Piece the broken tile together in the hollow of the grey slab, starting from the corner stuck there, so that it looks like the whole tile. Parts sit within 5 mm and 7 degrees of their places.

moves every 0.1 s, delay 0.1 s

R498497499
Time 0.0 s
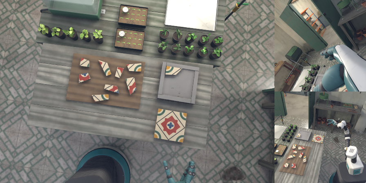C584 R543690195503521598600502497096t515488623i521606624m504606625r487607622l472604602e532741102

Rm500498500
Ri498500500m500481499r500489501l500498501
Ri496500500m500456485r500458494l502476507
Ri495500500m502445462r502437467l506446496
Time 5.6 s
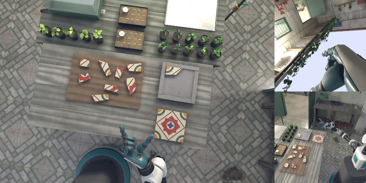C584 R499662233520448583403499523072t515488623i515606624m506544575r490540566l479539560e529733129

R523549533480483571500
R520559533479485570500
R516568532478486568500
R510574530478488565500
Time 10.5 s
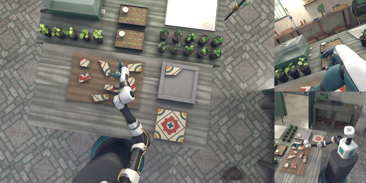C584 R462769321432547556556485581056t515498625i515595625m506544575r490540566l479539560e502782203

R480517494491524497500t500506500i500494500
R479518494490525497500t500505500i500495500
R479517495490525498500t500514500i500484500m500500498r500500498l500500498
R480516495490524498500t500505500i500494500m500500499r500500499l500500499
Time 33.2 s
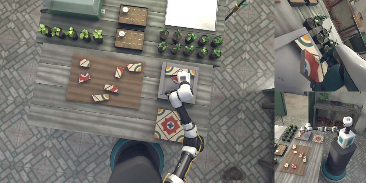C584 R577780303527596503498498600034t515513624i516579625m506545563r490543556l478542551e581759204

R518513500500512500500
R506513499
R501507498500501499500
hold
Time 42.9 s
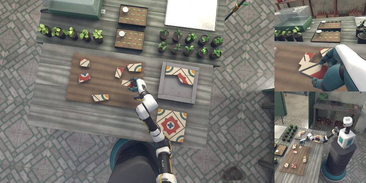C584 R494780296431571515519498598022t515521624i514571625m506545563r490543556l478542551e552783197

R563497510500498498500
R564498510
R564497510500498499500
R565497510500498498500
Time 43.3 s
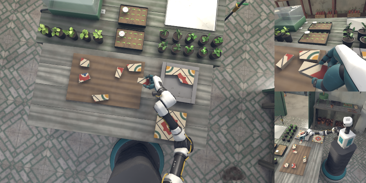C584 R520780300432572513517498599022t515521624i514571625m506545563r490543556l478542551e581767196

R564496510500498498500
R563497509
R561499509500499498500
R553503508500499496500
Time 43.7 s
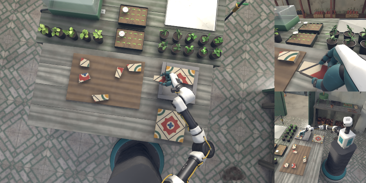C584 R546780304433574511514498599022t515521624i514571625m506545563r490543556l478542551e597747195

R538507505499499494500
R519512502499499493500
R505512499499500494500
hold
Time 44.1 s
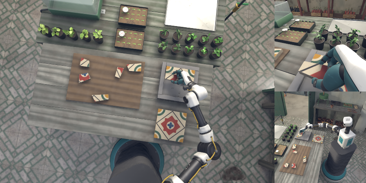C584 R560785306439579509512498599022t515521624i514571625m506545563r490543556l478542551e596747196

hold
hold
hold
hold
R499500498501499501500
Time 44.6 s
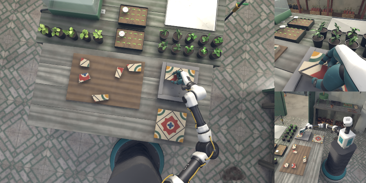C584 R560786306440580509513499599022t515521624i514571625m506545563r490543556l478542551e596747196

R499502498
R500504498501499502500
R501503500
R502502501
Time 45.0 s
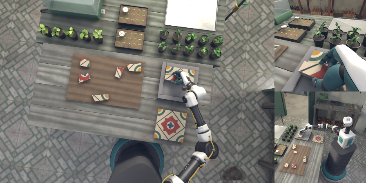C584 R560788306439578509512498599022t515521624i514571625m506545563r490543556l478542551e596748196

R501502500506500499500
R500501497513500497500
R500501494516500496500
R499501494514500497500t501516496i503483496
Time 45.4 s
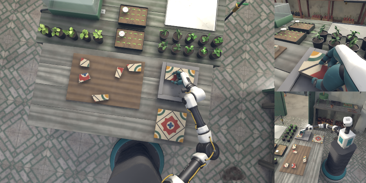C584 R561789307441578520511484598022t515521624i514571625m506545563r490543556l478542551e599747193

R498500496509500499500t500507499i501493499
Rt500499500i500501500
Rt500497500i500503500
R499498498t500496500i500505500
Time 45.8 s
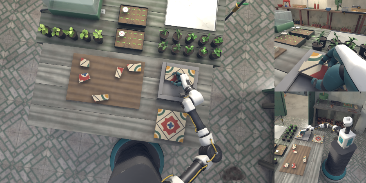C584 R560790306442577526511476596025t515519624i515573626m506545563r490543556l478542551e600747191

Rt500495500i500507500m500499504r500498504l501498502
Ri500505500m500500506r500499504l500499503
Rt500498500i500502500m500500506r500498507l501498505
Rm500500506l500499503
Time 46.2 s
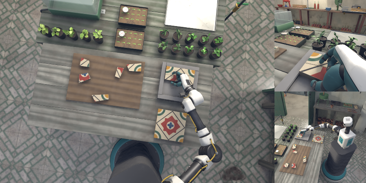C584 R560790306442577526511476596032t515515624i515579626m506545568r490541560l478541554e600747191

Rm500499505r500500503
Rm500499504r500500502l500500502
Rr500500502
Rr500500502
Rr500500502l501500502
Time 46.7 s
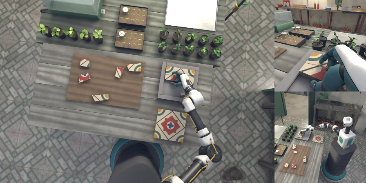C584 R560790306442577526511476596032t515514624i515579626m506544574r490541566l479540559e600747191

hold
hold
R498497498l500499501
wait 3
R499490498499499501500
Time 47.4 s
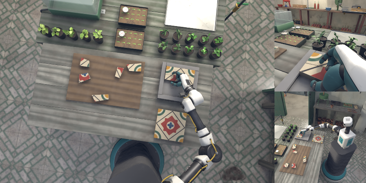C584 R560790306442577526511476596032t515514624i515579626m506544574r490541566l478539560e600747191

R499482498495499504500
R498477499488500509500
R495478498482501513500t500494500i500506500
R483483494483505509500t500483500i500518500
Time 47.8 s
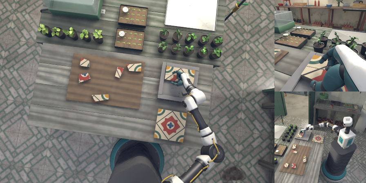C584 R560784306435574517512488599032t515514624i515579626m506544574r490541566l478539560e600741194

R472490490487509502500t500481500i500519500
R465494488489511497500
R463495489492513496500
R460496490494516495500
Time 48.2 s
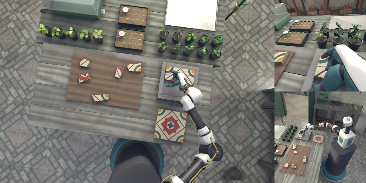C584 R551781303434574511522505597060t515496625i514599626m506544574r490541566l478539560e599744194

R459498490496519494500
R459497490498520495500
R459497490500522496500
R460498489501523497500
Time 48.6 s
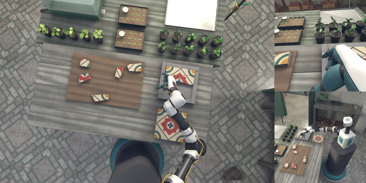C584 R533780300444580523549509587062t515494624i515599626m506544574r490541566l478539560e575772197

R460499487503525497500
R461499485505526498500
R462500482506528499500
R464500478507529500500
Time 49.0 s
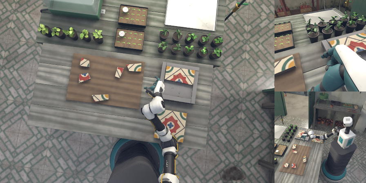C584 R520779297456580542573504568062t515494624i515599626m506544574r490541566l478539560e547785196

R468500477508528500500
R472501477509525500500
R479501482507519500500
R486500487505513500500
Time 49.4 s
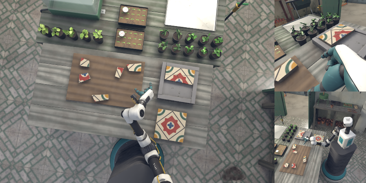C584 R507779288479573565595499531062t515494624i515599626m506544574r490541566l478539560e512789184

R493499494503507500500
R497499497
hold
hold
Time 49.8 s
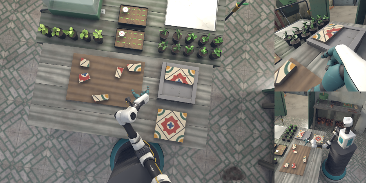C584 R505779286485570569597498522062t515494624i515599626m506544574r490541566l478539560e509789183

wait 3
R500499499
R501500500
hold
R500498499
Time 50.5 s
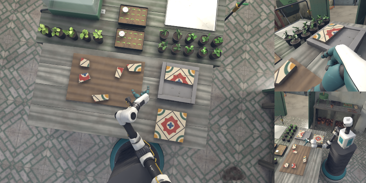C584 R505780286485571569597498523062t515494624i515599626m506544574r490541566l478539560e509789183

hold
hold
B501501500
B505507500
B511515500
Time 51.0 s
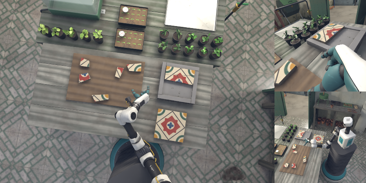C584 R505780286485570569597499523062t515494624i515599626m506544574r490541566l478539560e508789183

B517523500
B523530500
B528538500
B533544501
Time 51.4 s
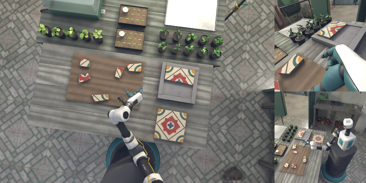C584 R489780288485570569597499523062t515494624i515599626m506544574r490541566l478539560e492789185

B536549501
B539552500
B541555500
B543557500
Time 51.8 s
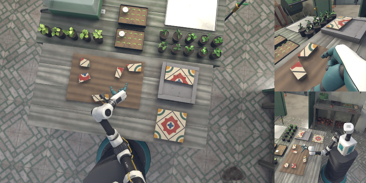C584 R462780292485570569597498523062t515494624i515599626m506544574r490541566l478539560e466789189

R499499499 B543557501
B542556501
B540554500
B536549500
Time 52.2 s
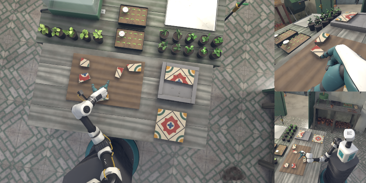C584 R432780296485571569597498523062t515494624i515599626m506544574r490541566l478539560e437789193

B533545500
B529538501
B524532500
B518524500
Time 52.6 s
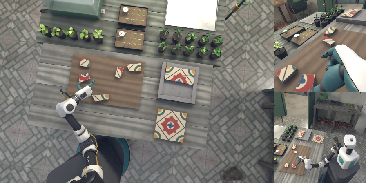C584 R411780299485571569597498523062t515494624i515599626m506544574r490541566l478539560e417789195

B512517500
B506508500
hold
hold
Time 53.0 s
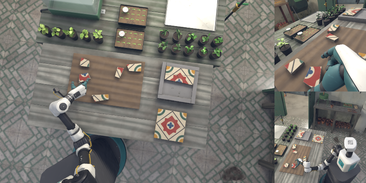C584 R406780299485570569597498523062t515494624i515599626m506544574r490541566l478539560e411789196

hold
hold
hold
hold
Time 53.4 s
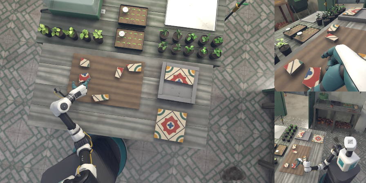C584 R407780300485571569597498523062t515494624i515599626m506544574r490541566l478539560e411789196

hold
hold
R504508500498501500500
R506516501495501499500
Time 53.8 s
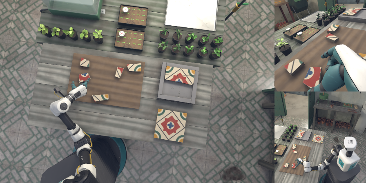C584 R407781300485571569597499523062t515494624i515599626m506544574r490541566l478539560e412789196

R505514502491501498500
R502506501489500497500
R500500500492500498500
hold
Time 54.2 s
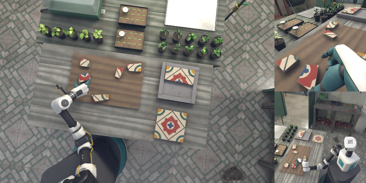C584 R409786300488579559597499522062t515494624i515599626m506544574r490541566l478539560e412787200

hold
hold
R497504507
R495511515
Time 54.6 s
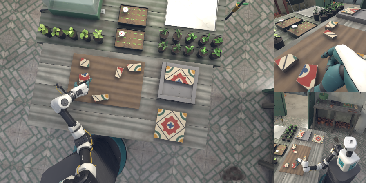C584 R408786301488580559597499522062t515494624i515599626m506544574r490541566l478539560e412787201

R495516518
R495517516
R497516509
R499513502
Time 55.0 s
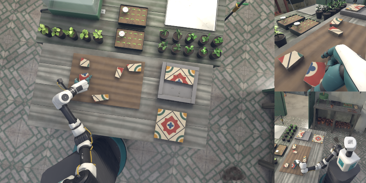C584 R407794308488580559598499522062t515494624i515599626m506544574r490541566l478539560e413786204

R500507498
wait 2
Rt500505500i500496500
hold
Rt500504500i500496500
Rt500504500i500497500
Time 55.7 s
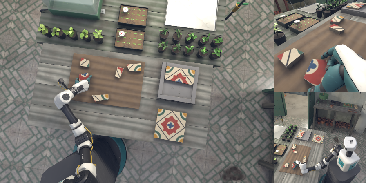C584 R407796308488580559597499522054t515500625i515594626m506544574r490541566l478539560e413786203

Rt500504500i500497500
Rt500504500i500497500
Rt500504500i500497500
Rt500504500i500497500
Rt500504500i500497500
hold
Rt500511500i501490500m500500498r500500497l501501498
R500498499t500518499i501482500m500500497
Rt501519499i501482500m500500497r500500497l501500497
Rt501521499i501480499m500500497r500500497l501500497
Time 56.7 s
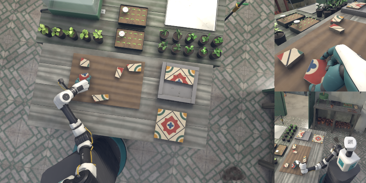C584 R407796308488580559598499522045t515506624i515589626m506544571r490541564l479539558e413786203

Rm500500497
Rm500500497r500500497l500500498
Rm500500497r500500497l500500498
hold
R500493499m500500497r500501497l500501498
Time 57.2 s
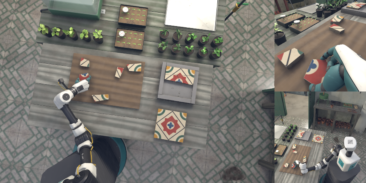C584 R407796308488580559597499522045t515506624i515588626m506544568r490540560l479539555e413786203

R500483499501501500500
R499471499504501501500m500500497r500501498l500501498
R499465497509500502500
R500467496511499502500
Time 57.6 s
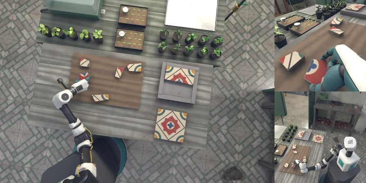C584 R407791308488579561598499521045t515506624i515588626m506544564r490541557l479541552e412785204

R500475497509500502500m500501499r500501499l500501499
R500484498506500501500
R499491499
hold
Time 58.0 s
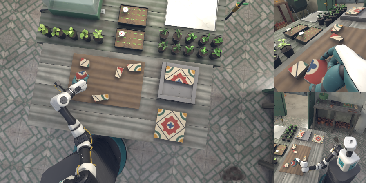C584 R407780308486570570598499522045t515506624i515588626m506545563r490542556l478542551e412786203

hold
hold
B499499495
B497495481
B494491463
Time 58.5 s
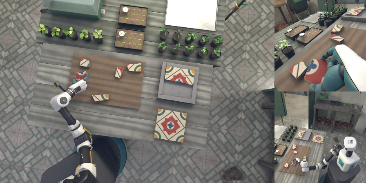C584 R408780308486570570598498521045t515506624i515588626m506545563r490542556l478542551e414786202

B491488450
B490487447
B492488455
B495492472
